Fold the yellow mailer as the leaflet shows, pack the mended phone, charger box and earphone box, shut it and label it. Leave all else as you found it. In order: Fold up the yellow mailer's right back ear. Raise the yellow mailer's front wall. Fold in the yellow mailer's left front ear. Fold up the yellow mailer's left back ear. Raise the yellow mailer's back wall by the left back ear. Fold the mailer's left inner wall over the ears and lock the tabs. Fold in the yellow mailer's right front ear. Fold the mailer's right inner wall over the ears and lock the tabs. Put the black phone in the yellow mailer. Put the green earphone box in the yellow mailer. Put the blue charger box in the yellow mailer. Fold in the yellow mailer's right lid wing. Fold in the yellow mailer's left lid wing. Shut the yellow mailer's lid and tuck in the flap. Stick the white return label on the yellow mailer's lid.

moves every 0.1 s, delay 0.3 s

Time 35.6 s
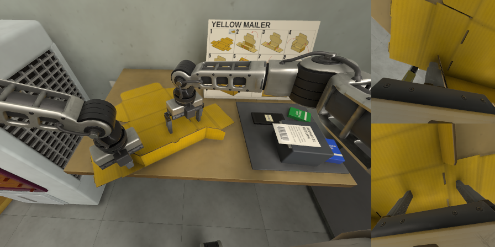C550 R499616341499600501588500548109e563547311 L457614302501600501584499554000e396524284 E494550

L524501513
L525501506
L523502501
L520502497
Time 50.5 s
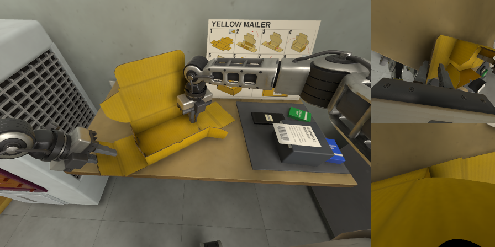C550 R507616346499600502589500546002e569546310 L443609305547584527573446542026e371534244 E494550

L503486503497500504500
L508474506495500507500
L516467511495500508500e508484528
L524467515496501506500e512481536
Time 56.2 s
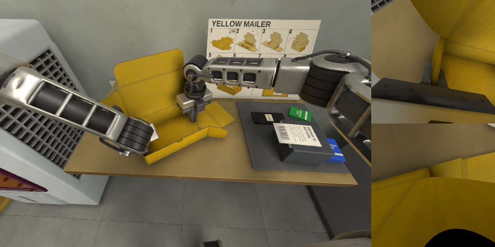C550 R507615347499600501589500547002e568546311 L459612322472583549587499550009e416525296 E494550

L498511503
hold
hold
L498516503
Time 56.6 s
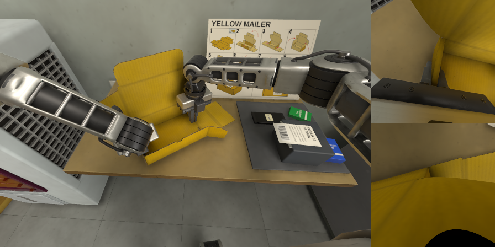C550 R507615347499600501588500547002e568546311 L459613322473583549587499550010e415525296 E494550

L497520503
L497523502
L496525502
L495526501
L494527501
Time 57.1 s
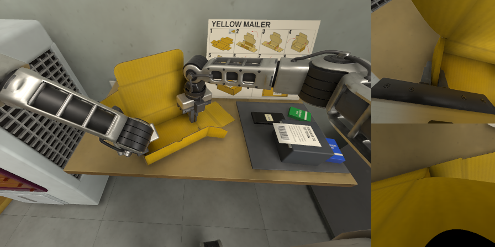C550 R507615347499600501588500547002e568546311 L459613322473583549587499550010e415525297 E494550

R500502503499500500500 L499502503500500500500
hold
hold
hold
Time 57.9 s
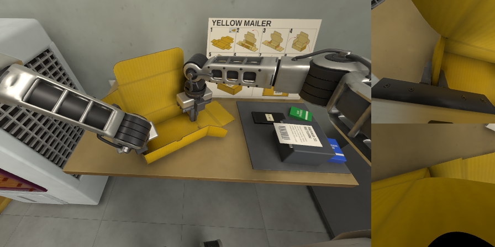C550 R507615347499600501589500546002e568545310 L459613321475585546587499550010e414524295 E494550

L499512500503500502500
L499514500
hold
hold
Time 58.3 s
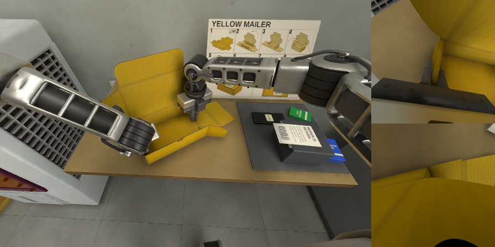C550 R507615348499600501587500550002e568546311 L459612322471581550586499550010e416525297 E494550

hold
L498513499502500502503
L498513499502500502497
L497513499501500503497
L497514499502500503500
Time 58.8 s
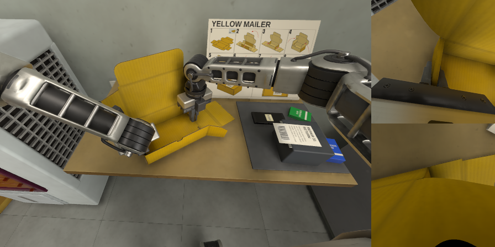C550 R507615348499600501587500550002e568546311 L459613322471582550586499551010e416525297 E494550

L498513499502500503497
L497513499502500503500
hold
L497514499502500502495
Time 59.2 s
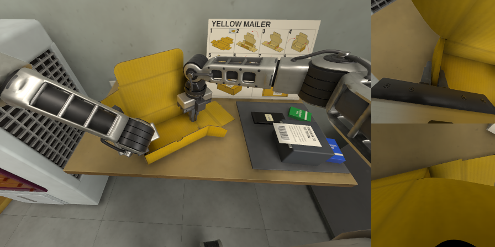C550 R507615348499600501586500550002e568546311 L459613322472582550586499551010e416525297 E494550

L497515499
L497517499
L496520498
L495523498
R500502502500500500500 L500502502500500500500
hold
L500502503
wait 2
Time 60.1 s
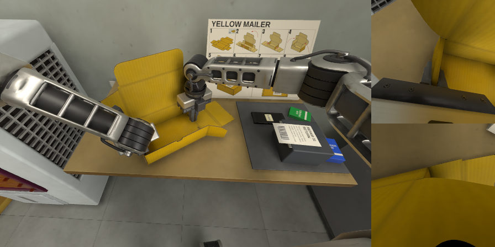C550 R507615347499600501586500550002e568546311 L459612322472582549586500550009e416525296 E494550

R501509498499500500500 L496513497
R502515496 L493522495501499501500
R502517496498499499500 L492525494
L492524494
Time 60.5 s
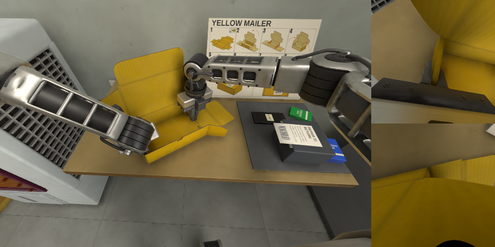C550 R507615348499600501587500550002e568545310 L459612322472582549587500550009e416525296 E494550

L494518495
L497512497
L497510497
hold
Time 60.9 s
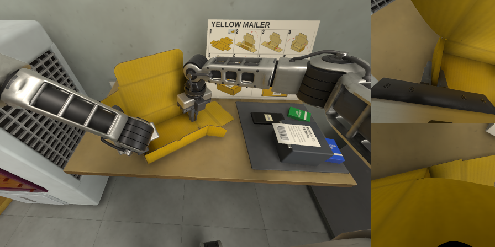C550 R507616348499600501586500550002e567546311 L458613323472582549586499550009e415526297 E494550

L497510497
hold
L497509497501500501510
L498502497501500501505
L498495498501500502490
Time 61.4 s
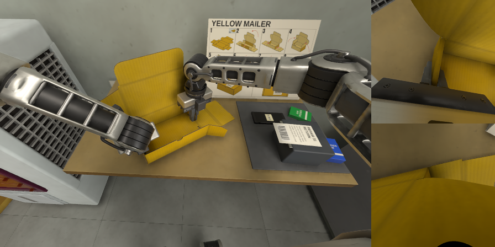C550 R507615348499600501586500550002e568546311 L459613323472582549586499550009e415525296 E494550

L498495499
L497495500502500501497
hold
L496500500502500500500
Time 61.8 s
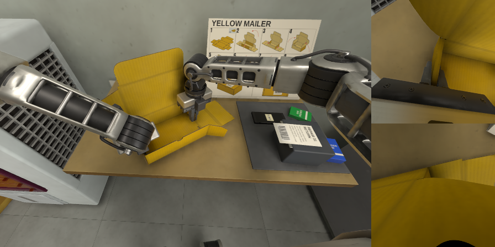C550 R507615348499600501586501551002e568546310 L459611322471583548586500550010e415524296 E494550

R504517497499501498500 L496508500
L496516500
L496517499
L495520499
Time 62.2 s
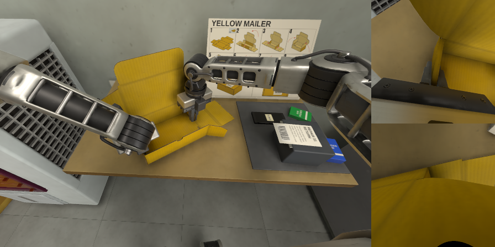C550 R507615348499600501586501551002e568546310 L459612322471582549586500551009e416524296 E494550

L494522498
L493523498
L492523497
L492521497
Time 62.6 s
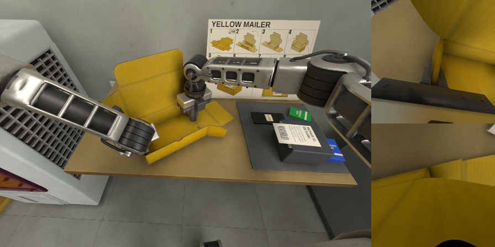C550 R507615348499600501586500550002e567546311 L459612322471582550586499551009e416526297 E494550

L494517498
L497512500
L498511500
hold
hold
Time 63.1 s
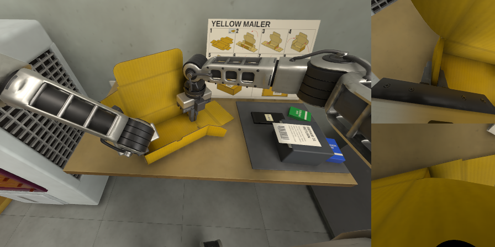C550 R507615348499600501586500551002e567546311 L458612322471582550586499551009e415526297 E494550

L497512500500500501504
L497512500500500501495
L497512500500500501496
L497513501501500501500
L497518500
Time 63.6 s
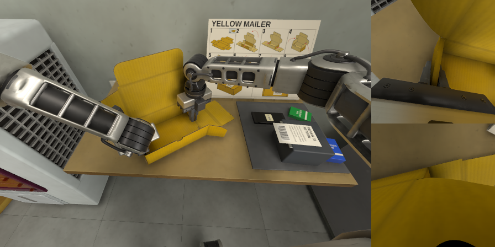C550 R507615348499600501586500550002e568546311 L459613322472582549586500551011e416525297 E494550

L496524500
L495527500
L494529499
R500503503499500500500 L500502503500500500500
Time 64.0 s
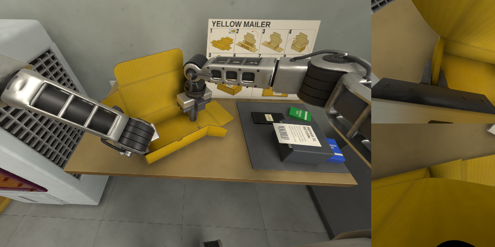C550 R507615348499600501586500550002e567546311 L459613322472582549586499551010e415526297 E494550

hold
hold
hold
hold
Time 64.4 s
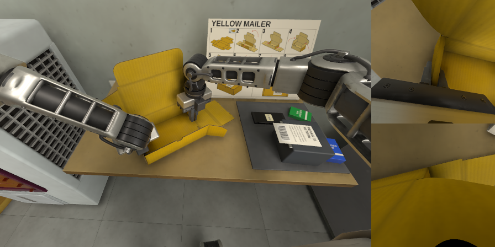C550 R507615348499600501586500551002e568545310 L459613321474585545586500551010e414525295 E494550

R501506497 L498500501505500503500
R502510496 L497500500507501504500
R503514494 L497505500506501504500
R503517494498500499500 L498511499
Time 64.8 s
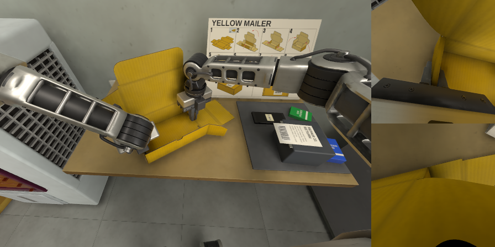C550 R507615348499600501586500550002e567546310 L459613322473584547586499551010e415525295 E494550

R503517494 L498512499
hold
hold
R502517496 L497515498
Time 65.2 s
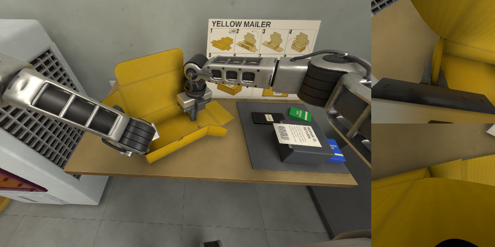C550 R507615348499600501587500550002e568546311 L459612323471581551586499550010e416526297 E494550

R501517498 L497517498
L497519498
L497521498
L497522497
L497522498
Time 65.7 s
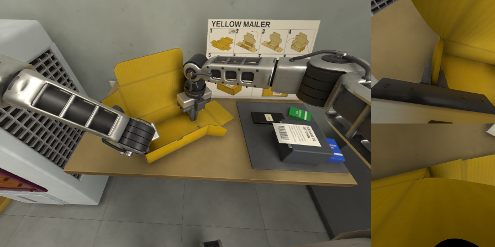C550 R507615349499600501587500550002e567546311 L459613323471581551586499550010e416526297 E494550

L496522498
L496522498
hold
hold
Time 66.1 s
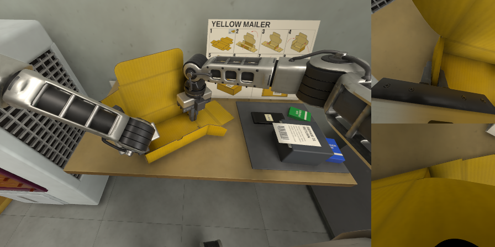C550 R507615349499600501587500550002e567546311 L459613323472582550586499550010e415526297 E494550

L499502503500500500500
hold
hold
hold
L500501502500500500500
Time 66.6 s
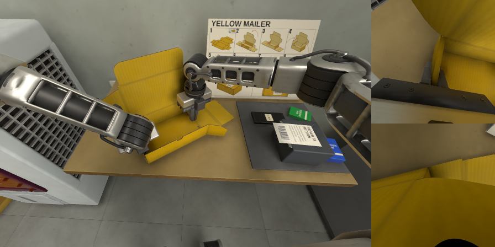C550 R507615348499600501587500550002e567546311 L459613322473585546586499551010e415525296 E494550

hold
hold
hold
hold
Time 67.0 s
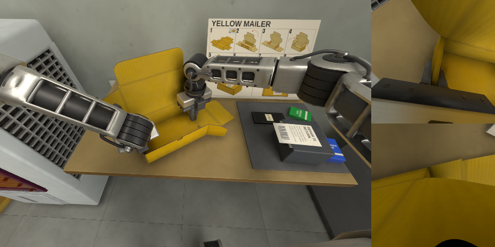C550 R507615348499600501587500550002e567546311 L459613322474585546586499551010e414525296 E494550

L500502502501500500504
hold
L499502502
hold
hold
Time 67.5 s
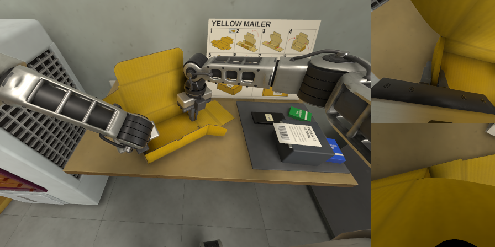C550 R507615348499600501587500550002e567546311 L459613322474585546586499550013e414525296 E494550

hold
L497511501501500503495
L495518499503500504500
L494519498
L495520498501500503500
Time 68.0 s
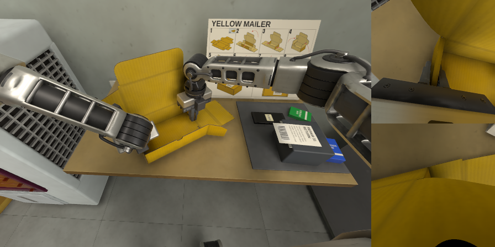C550 R507615349499600501587500550002e567546311 L459613322474584547586499550014e414525296 E494550

L494523498500500503497
L494526498
L493529498
L493532497500500503503
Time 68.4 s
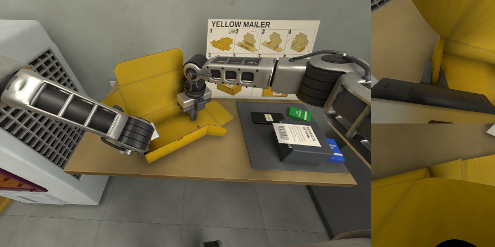C550 R507615349499600501587500550002e567546311 L459613323472583549586499550010e415526297 E494550

R499503503499500500500 L499502503499500500500
L499501504
hold
hold
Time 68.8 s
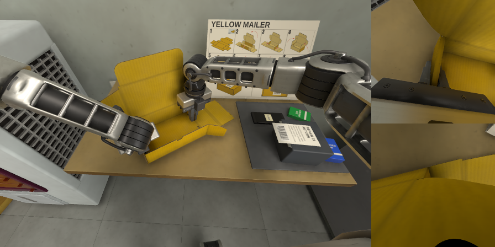C550 R507615349499600501587500550002e567546311 L459614323474584547586499550013e414526297 E494550

L499503500503500502497
R500504500 L499502500503501502493
R500508500 L498500501504502503500
R500512500499500499500 L499498502505502504500
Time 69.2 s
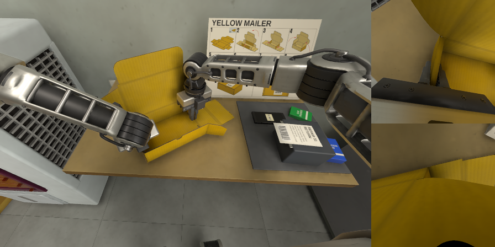C550 R507615349499600501587500550002e567546310 L459612323473584547586499551013e414525295 E494550

R501515499 L499498502505501504500
R501517500 L499499503
R502518500
hold
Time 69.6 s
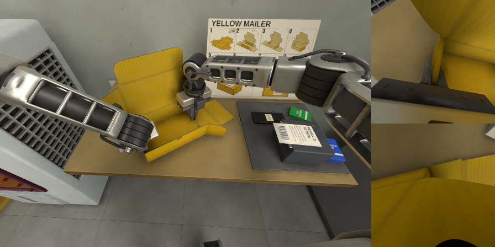C550 R507615349499600501587500550002e567546311 L458612323472583548587500550009e415525296 E494550

hold
R502518498 L498504501
R503518497 L497508500503500503500
L496510499
L495512499502499504504
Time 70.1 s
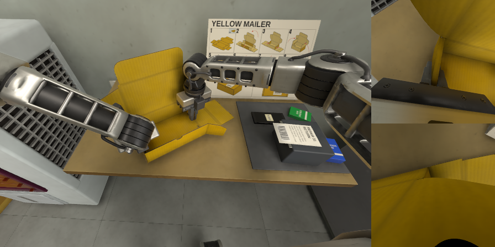C550 R507615349499600501587500550002e566546311 L458612323472582549587500550009e415525296 E494550

L494514499
L494515499501499504500
L494517499501499504500
L494518499
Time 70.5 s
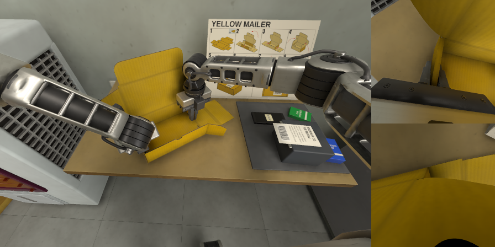C550 R507615349500600501587500550002e566546311 L458613323471582549586501550013e415526297 E494550

L494520499
L493521499
L493521499
hold
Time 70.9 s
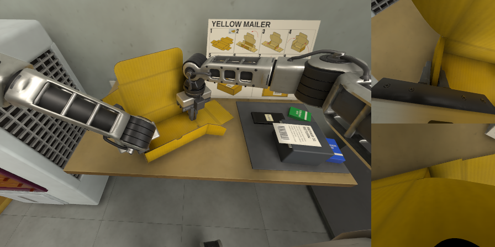C550 R507615350500600501587500550002e566546311 L458613323470582549586501551013e416526297 E494550

hold
hold
L493521500
L492522500
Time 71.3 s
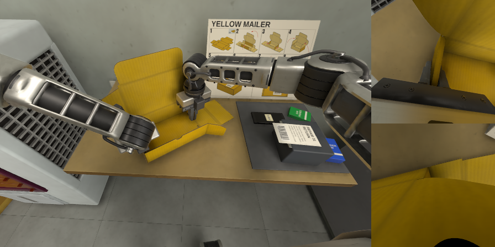C550 R506615350500600501587500550002e566546311 L458613323471583548586501551013e415526297 E494550

L492523500
L492524500
hold
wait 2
L491523500
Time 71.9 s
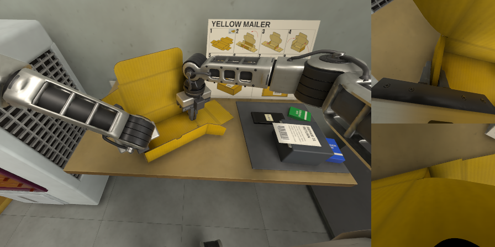C550 R506615350500600501587500549002e566546312 L458614323471583547586501551013e415526297 E494550

hold
hold
hold
hold
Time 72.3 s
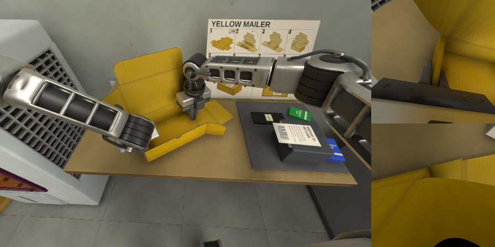C550 R506615350500600501587500549002e566546312 L458614323472584547586501551013e415526297 E494550

L491522501506499507500
L491521502507499508500
L491522501507499507500
L491523501506499507500
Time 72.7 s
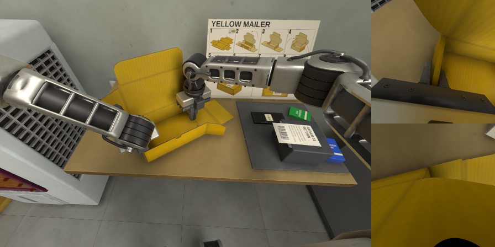C550 R506615350500600501587500550002e566546312 L458614323472584547586501551013e415526297 E494550

hold
hold
L492524501505500505500
L493524501506501505500
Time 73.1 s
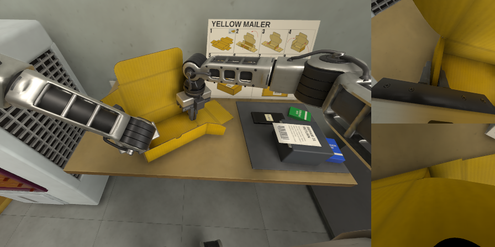C550 R506615350500600501587500549002e566546312 L458613324470581550586501551013e416527297 E494550

hold
L492525501505501505500
hold
hold
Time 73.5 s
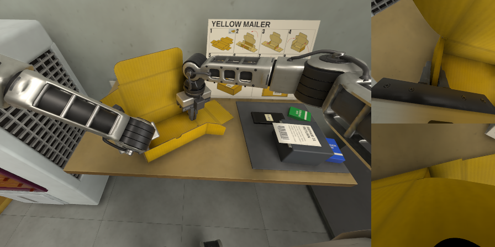C550 R506615350500600501587500549002e566546312 L458613324471581551586499551013e416527297 E494550

L491525500504499507521
L491525499503498508500
L490524499503497509500
L490524498502495510500
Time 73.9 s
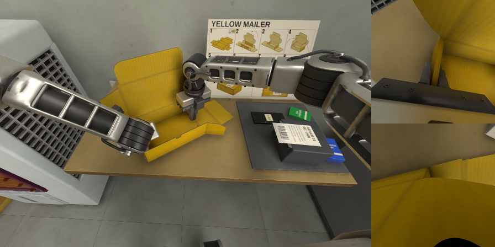C550 R506615350500600501587500550002e566546312 L458613324472581552587498550013e415526297 E494550

L489524498502494511500
L490524499503495510500
L491524499503496509500
hold
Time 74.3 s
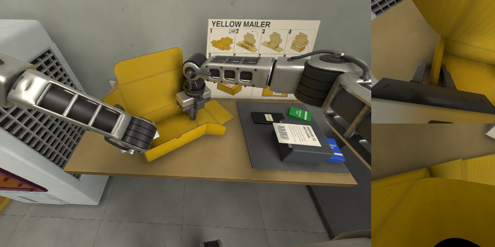C550 R507615350500600501587500549002e566546312 L458613324467581549585503552034e417527298 E494550

R500503503499500500500 L500502503500500500500
hold
hold
hold
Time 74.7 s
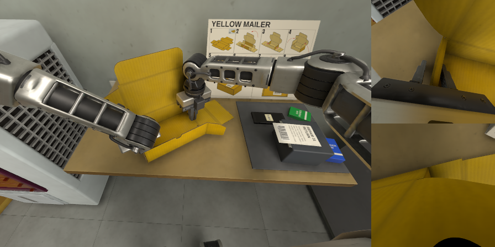C550 R507615350500600501587500549002e566546312 L457613323463581546584507554034e418527298 E494550

hold
hold
R500507500 L499506500502499503500
R500510500499500499500 L497508500503499505500
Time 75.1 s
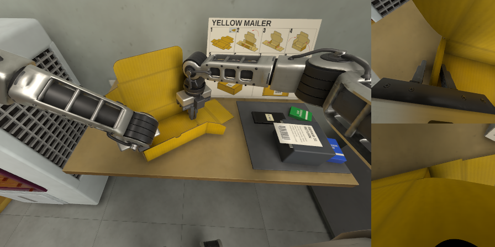C550 R507615349500600501587500549002e566546311 L457612323465582546584506554034e417526297 E494550

R501514500 L496513499
R501516500 L496518499
R501517500 L496521499
L495523499
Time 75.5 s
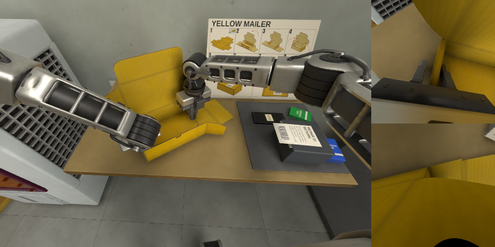C550 R506615350500600501587500549002e566546311 L456612324462579548583508555034e419526298 E494550

L494524499
L494525500
hold
hold
